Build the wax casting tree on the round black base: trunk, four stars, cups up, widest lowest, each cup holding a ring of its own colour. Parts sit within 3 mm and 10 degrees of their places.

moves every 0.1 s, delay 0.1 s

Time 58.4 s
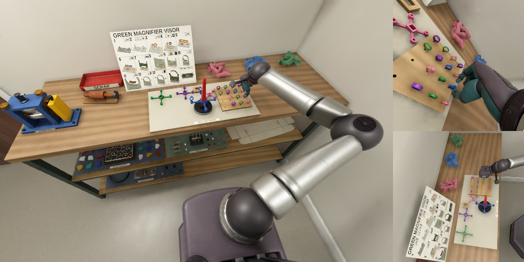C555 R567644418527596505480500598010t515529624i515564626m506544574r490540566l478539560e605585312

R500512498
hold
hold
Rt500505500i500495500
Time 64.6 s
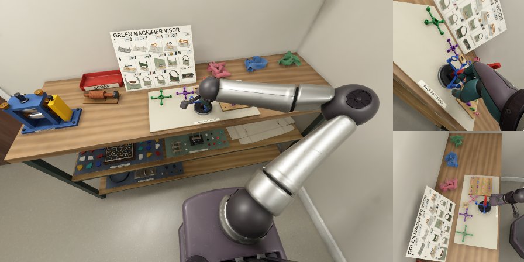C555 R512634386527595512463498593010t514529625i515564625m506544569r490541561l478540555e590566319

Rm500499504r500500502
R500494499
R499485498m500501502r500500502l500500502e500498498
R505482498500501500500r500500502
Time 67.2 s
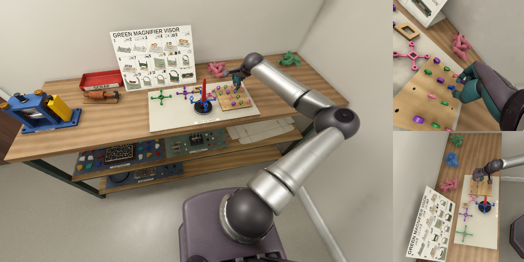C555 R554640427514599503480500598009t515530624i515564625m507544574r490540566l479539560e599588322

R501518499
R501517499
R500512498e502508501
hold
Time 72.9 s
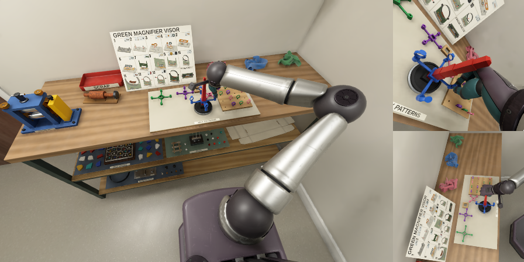C555 R524634404528596505480501598000t514539624i517549625m507545563r490543556l478541551e589571323

Rt500499500i500501500
Rt500498500i499504501
Rt500497499i499507501
Rt501490499i498514500m500499505r500498504l500499501
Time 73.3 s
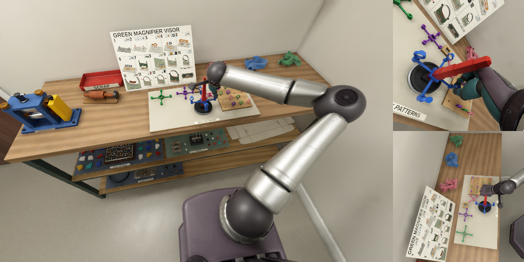C555 R524634404528596505480501598000t514535625i517550625m507545563r490543556l478541551e589571323

Rt501490499i497520500m500499506r500499503l500498505
Rt501496500i498515500m500500506r500498507l500499504
Rt501501500i500505500m500500502r500500504
Ri500498500m500500502r500500504l501500502
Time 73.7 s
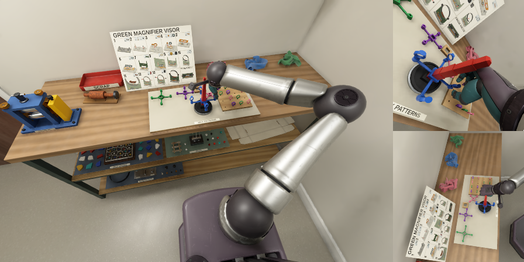C555 R524634404528596505480501598013t515528624i515567626m507544569r490541562l478540555e589571323

R500498499m500500502r500500502
R499490499r500500502l500500502
R498480499m499500502l500500502
R497469499m499500502r500499501e496490496
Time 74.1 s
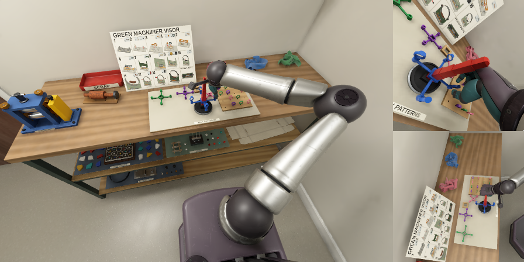C555 R524631404528596505480501598011t515529624i515565626m507544571r490541565l478540558e588569322

R498461498r500499501e496488494
R499450499m500500502r500499501l500500501e495485492
R499441499e492482491
R495436500e487480494
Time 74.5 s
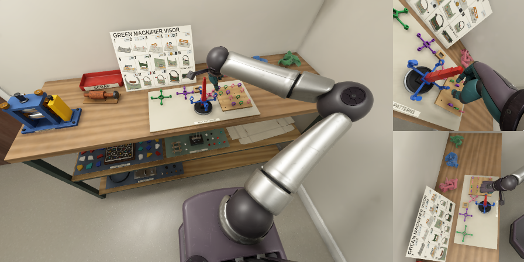C555 R523616404528596505480501598011t515529624i515565626m506544574r490540566l478540559e587564320

R489437501500501501500t500494501i500506500m500500501l501499501e482481498
R480449503501505505500t500493501i500507500e479484504
R471465505502511509500t500494500e476488510
R461485508503515513500e473494517
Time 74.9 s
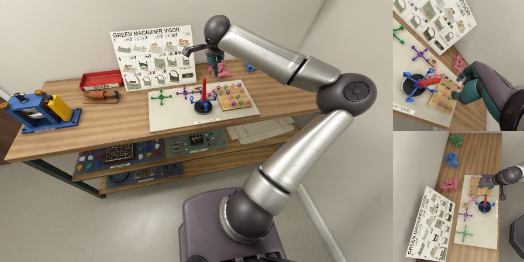C555 R517598405523597504485499599020t515523625i515571626m506544574r490540566l479539560e580559320

R453500510503516514500e470498522
R450514511504515513500e469503524
R450521510504514512500e470506525
R454526509504515513500e473508524
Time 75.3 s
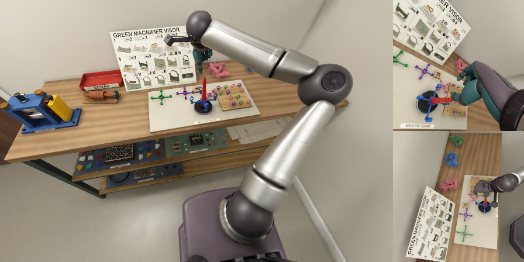C555 R501601409509599505504494600021t515522624i515572626m506544574r490540566l479539560e570559328

R458527508504516514500e475510522
R460530508504517515500e475512522
R459532508504517515500e473515523
R456535509503517515500
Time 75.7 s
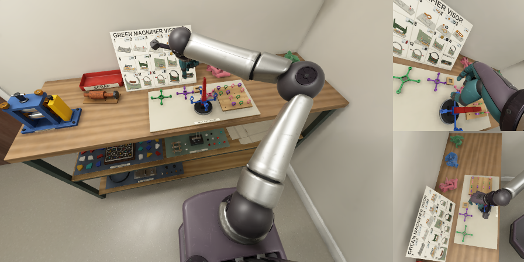C555 R486611412494599509524492597021t515522624i515572626m506544574r490540566l479539560e562563335

R454538509503516515500
R453540509504516514500e464523525
R453541509504516514500
R453540509504517514500
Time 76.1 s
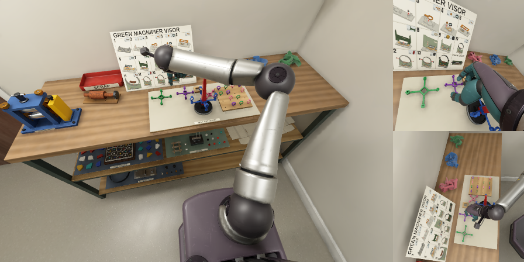C555 R469624416480597516543494590021t515522624i515572626m506544574r490540566l479539560e550570344

R454540508503516514500
R461538507503514512500e464529517
R470536505503511510500
R482531503
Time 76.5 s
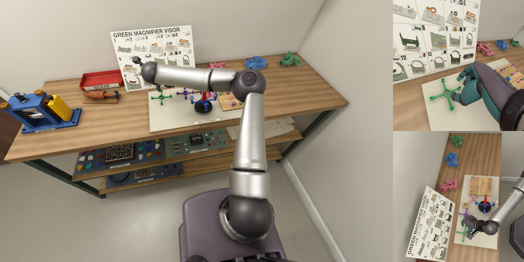C555 R455638419469592523558499581021t515522624i515572626m506544574r490540566l479539560e538579350

R491525501
R498516500
hold
hold
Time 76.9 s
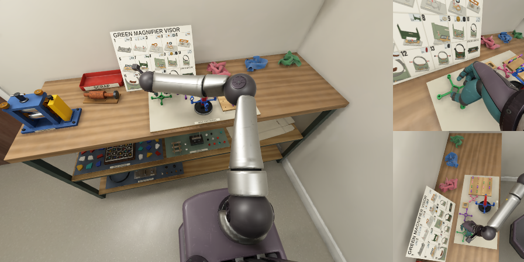C555 R452645420468591525560500580021t515522624i515572626m506544574r490540566l479539560e535582351

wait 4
R502498499
hold
hold
R502506499
R502514499500501501500
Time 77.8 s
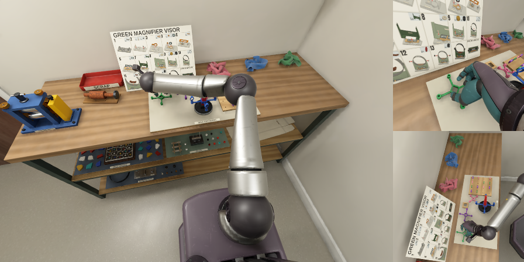C555 R452645420468591525560500580021t515522624i515572626m506544574r490540566l479539560e535582351

R502519499
R501518499e499512504
R501511499
R501506499
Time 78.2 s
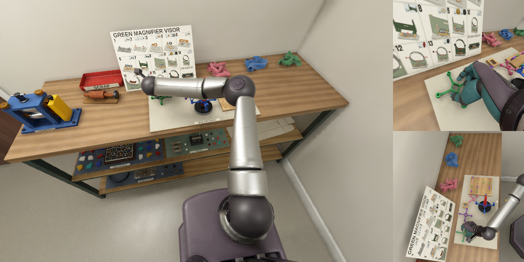C555 R453650420467591525561500579021t515522624i515572626m506544574r490540566l479539560e535585352

hold
Rt500505500i500494500
hold
Rt500505500i500494500
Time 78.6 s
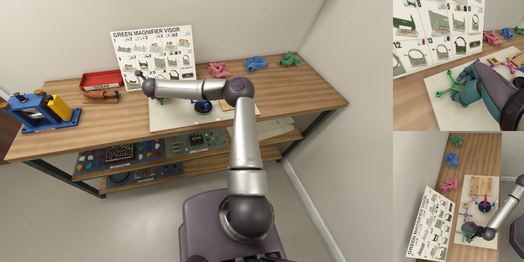C555 R453651420467591525561500579018t515524624i515569626m506544574r490540566l479539560e535586352

Rt500504500i500494500
Rt499504500i500494500
Rt499500500i500497499
Rt501505499i501492498m500500499r500500499l500500499
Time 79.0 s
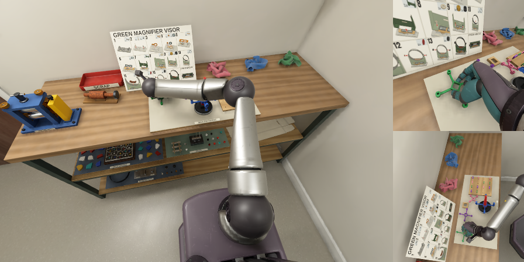C555 R453651420467591525561500579012t515527625i515565626m506544574r490540566l479539560e535586352

Rt502511497i502488496m500500497r500500497l500500497
R501497499t501510497i501490497l501500497
R501489499t501506498i501494498m500500497r500500497
R502478499m500500497r500500497l501501497
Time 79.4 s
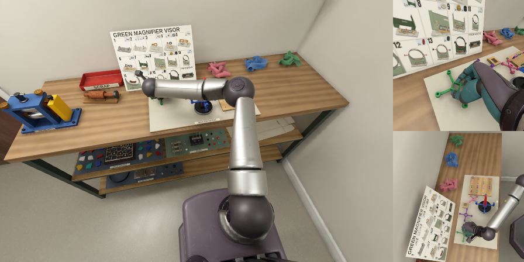C555 R453651420467591525561500579011t515527624i515563625m506544572r490540563l479539557e535585352

R505468498m500500497
R510462496500498500500t500507499m500500497r500500497l500500498e512482493
R520457494500493500500m500500497r500501498l500501498e527478490
R529455491500488500500e542478487
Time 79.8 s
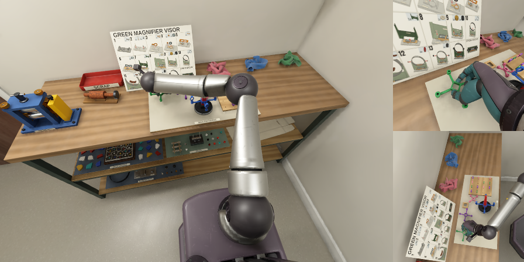C555 R454641419467591525560500580012t515527624i516564625m506544568r490540560l479539554e539579350

R538454489500484500500e555476481
R543455486500482500500m500500498r499501499l500501499e560479477
R545455485500481500500e561482473
R546456485500480500500e560487471
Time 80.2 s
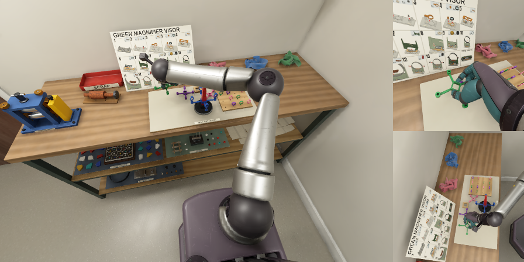C555 R466626415463591518545500590012t515527624i516564625m506544566r490541559l479541553e558571342

R546457485500480500500t501508498i501493498r500501499e558493470
R547458486500479500500t501509498i501491498m500500499l500500499e556499470
R546462486500479500500t501506499i501494499r500501499e552507472
R545465486500478500500t501508498i501493498e547513475
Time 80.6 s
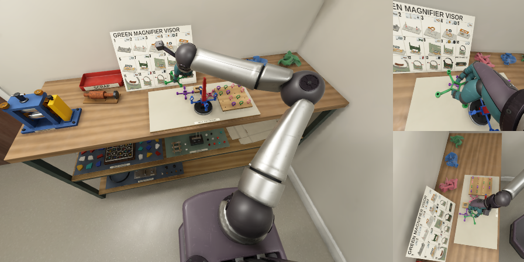C555 R481612410460591509522500598012t515527624i515564625m506544565r490542558l478541552e577570332

R546469485500480500500t501509498i501491498m500501499r500501499e544517476
R549471484500481500500t501508498i501493498e542520476
R552479483500481500500t501509498i501491498e540525477
R550488484500481500500t501511497i501490497r500500499l500500499e536530481
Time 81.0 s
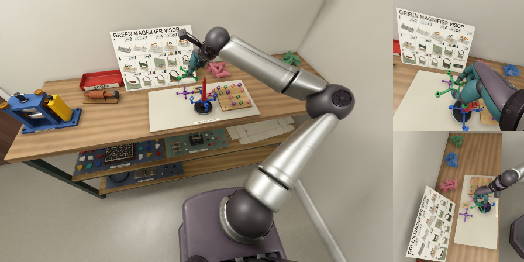C555 R497601405459591500499500600012t515528624i516564626m506545563r490543557l478541552e592576324

R539498487500484500500t501512497i501488497
R525505491500489500500t501513497i502487496m500500499
R512506495t501509498i502491497
Rt500505499i501494499
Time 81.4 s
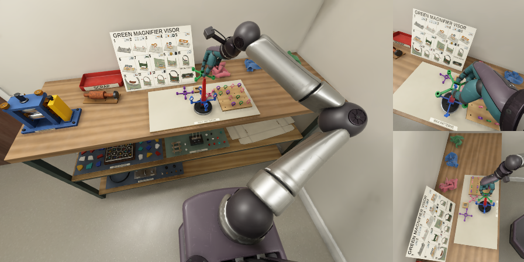C555 R510600401459591493482500598011t516528624i515564626m507545563r490543556l478541551e599584320

Rt500506499m500500501r500500501l501500501
Rm500499502
Ri501493498
hold
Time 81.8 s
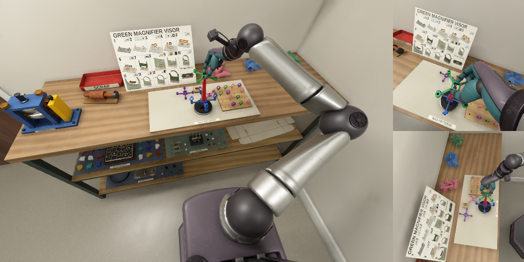C555 R510601401460591492481500598012t515528624i515564626m507544564r490543557l478541552e600584319

hold
R499500499
hold
hold
R498506499
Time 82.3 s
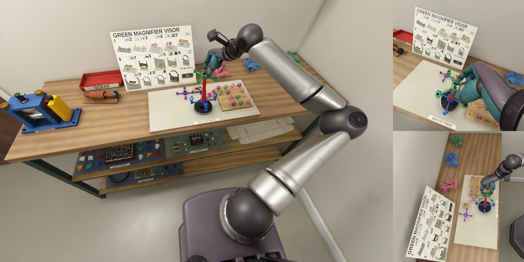C555 R510601401460591492481500598012t515527624i515564626m507544564r490543557l478541552e600584320

R498512500
R499520500
R500524500499500501500e504514502
R500527500e505517502
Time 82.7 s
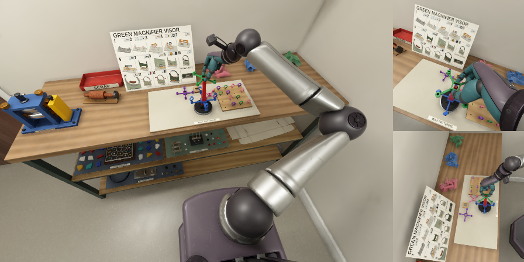C555 R510607401460591492481500598012t515527624i515564626m507544564r490543557l478541552e600586320

R500526500497500502500
R501522501494500504500
R502519501491500505500
R502514502491500506500
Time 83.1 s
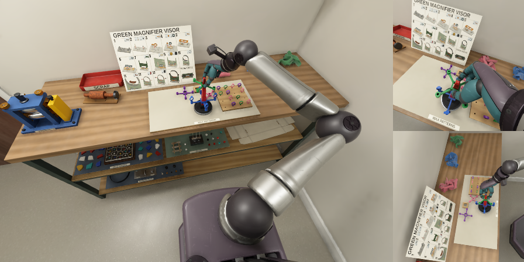C555 R510615401456589487481505598012t515527624i515564626m507544564r490543557l478541552e602592321

R501511501492499505500
R501507501495500504500
hold
hold
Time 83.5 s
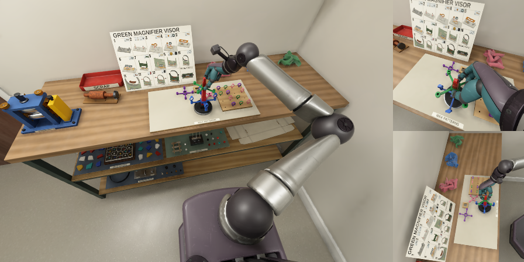C555 R510618402452585480480511597012t515527624i515564626m507544564r490543557l478541552e601595322

R500499499500500500500
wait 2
R500501499
R500502500
R500503499
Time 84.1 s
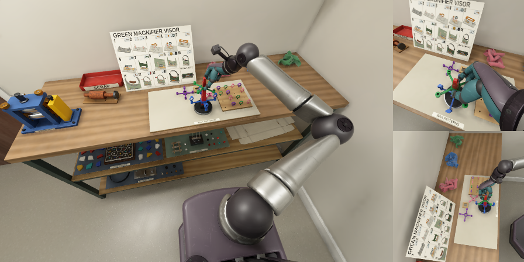C555 R510619402452585480480512597012t515527624i515564626m507544564r490543557l478541552e601596322

R500502499500501500500t501507498i500495498m500500501r500500501l500500501
R499501498
R499500497
hold
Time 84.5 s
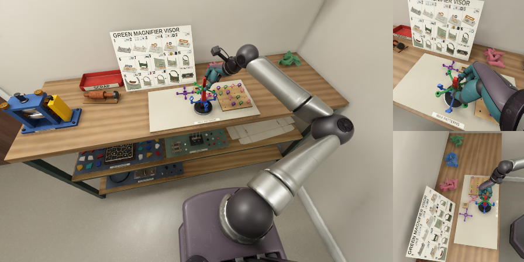C555 R510619402451585480481512597011t516528624i515565625m507544565r490543558l478541553e602596322

R499500497
hold
R499501498
R499502498503500498500
R499502497507500495500e501498498
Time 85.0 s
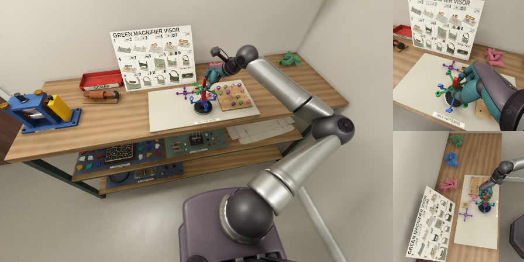C555 R510620401451585480481512597011t516528624i515565625m507544565r490543558l478541553e602595322

R498502497510500493500
R498503496511500493500
R498504497508500495500
R500505498
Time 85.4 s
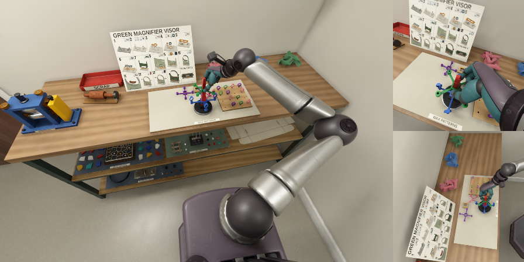C555 R510621401458590490481503598011t516528624i515565625m507544565r490543558l478541553e603594320

R500506499
R500506500
R500507499
R500506499
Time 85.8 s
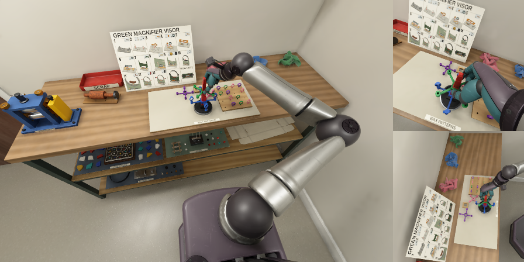C555 R510623401459591492481501598011t516528624i515565625m507544565r490543558l478541553e603594320

R500507499
R500507499
R500507499
R500507498
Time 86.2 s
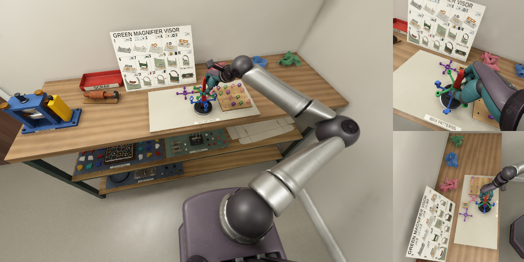C555 R510626401459591492481501598011t516528624i515565625m507544565r490543558l478541553e603595319

R500506498
R500506499
R500505499
R500504499
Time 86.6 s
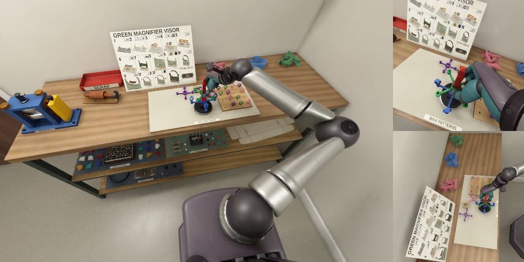C555 R510628401459591492481501598011t516528624i515565625m507544565r490543558l478541553e604596319

R499503499
hold
hold
R500499499
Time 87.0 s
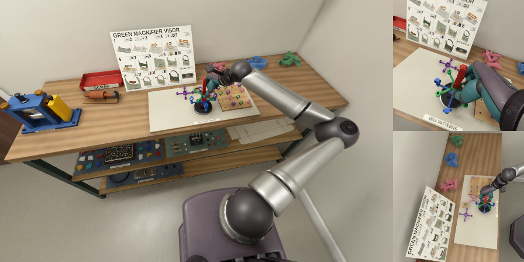C555 R510629401459591492481501598011t516528624i515565625m507544565r490543558l478541553e604596319

hold
hold
Rt500504499i501495499
Rt500501500i500498500
Rt500499500i500501500
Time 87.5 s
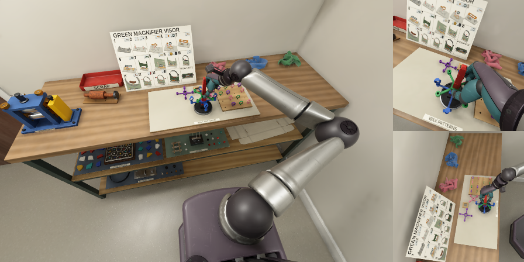C555 R510629401459591492481501598012t515527624i515565626m507544565r490543558l478541553e604596319

Rt500497500i500503500
Rt500495500i500505500
Rt500496500
Ri500503500m500499504r500500502l500499502
Ri500502500m500500506r500500503l500499504
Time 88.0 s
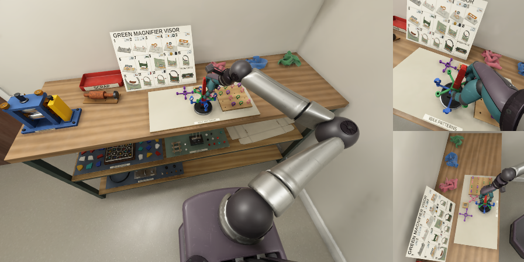C555 R510629401459591492481501598019t515523624i515570626m507544565r490543558l478541553e604596319

R501498499m500500506r500498506l500500503
R504490500m500500505l501499504e501501499
R509481501500500499500m500500502r500500502
R517476504501500494500m500500502r500500502l501499503
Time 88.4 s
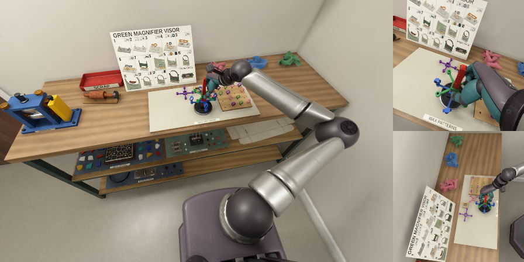C555 R511628401459591492481501598020t515522624i515572626m507543573r490541564l478540557e604596319

R524476507503500489500
R534482511504500483500e496475495
R541488513505500479500t500504500i500494500e496478495
R542498513505500477500
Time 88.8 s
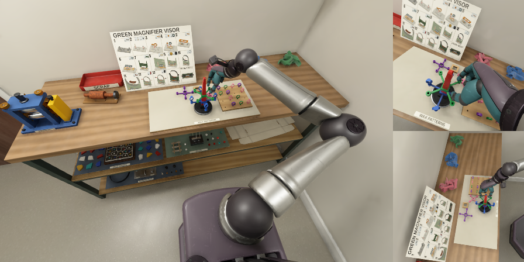C555 R520621404472596494481500598020t515522624i515572626m507543574r490541566l479539560e603588317

R538507512505499476500t500504500i500494500
R534515511505499476500t500503501
R533521511505500476500t500503501i500498500
R535525511505500476500t500503499i501495499e495489500
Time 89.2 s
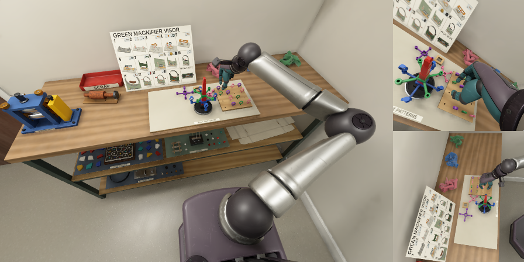C555 R534624409499600500481500598012t515527625i515565626m507543574r490541566l479539560e601581316

R537528511505500476500t500502500i500499500e496493501
R538529512505499476500e496496503
R536530511505500477500e496497503
R527527509504500483500
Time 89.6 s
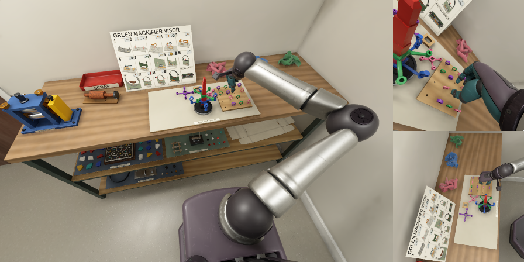C555 R548633413527596505480500598009t515529625i515564626m507543574r490541566l479539560e600580316

R517523505503500489500
R508515502
hold
R501501499500500499500
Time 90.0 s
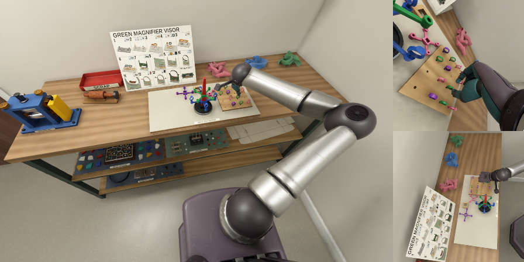C555 R555640415539592508480500598009t516530625i515564626m507543574r490541566l479539560e599580317

R500499499
hold
R500501499
R502506499
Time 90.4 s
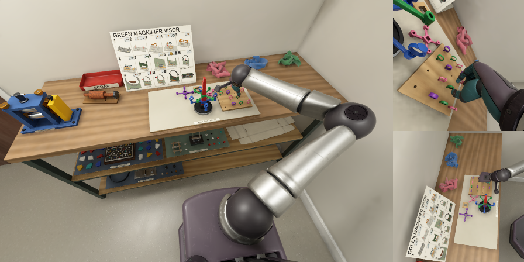C555 R555641415540591508480500598009t516530625i515564626m507543574r490541566l479539560e599580317

R503513500
R505517500
R504517500e504511502
R503511500
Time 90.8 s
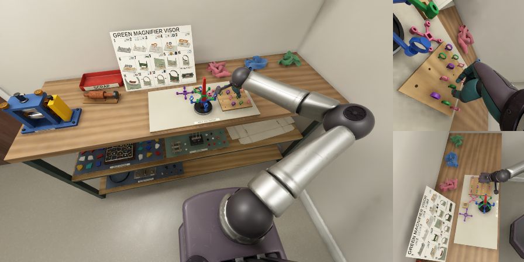C555 R556645416540591508480500598009t516530625i515564626m507543574r490541566l479539560e600582318

hold
hold
R500499499t499506500i500494500
hold
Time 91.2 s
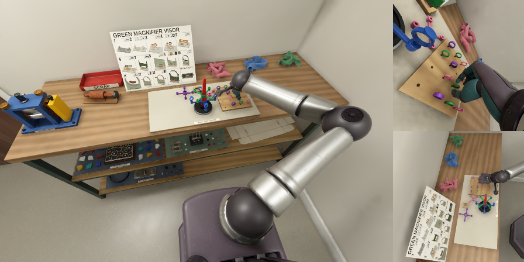C555 R557647416540591508480500598009t515530625i515564626m507543574r490541566l479539560e600583318

Rt500506500i501494500
Rt500506500i501494500
Rt500506500i501494500
Rt500506499i501494499
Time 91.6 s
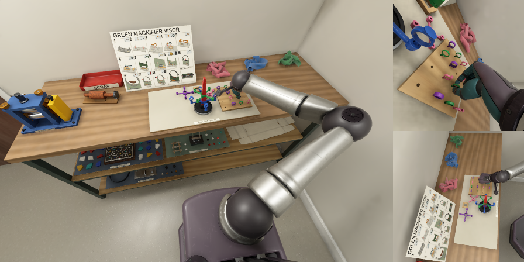C555 R557647416540591508480500598000t515538625i516556626m507543574r490541566l479539560e600583318

R499498499t500505498i500495498
R499489499t501508497i501491497m500500498r500500498l500500498
R499477499t501510497i502490497m500500497r500500497
R496464498t501509497m500500497l501500497e496484495
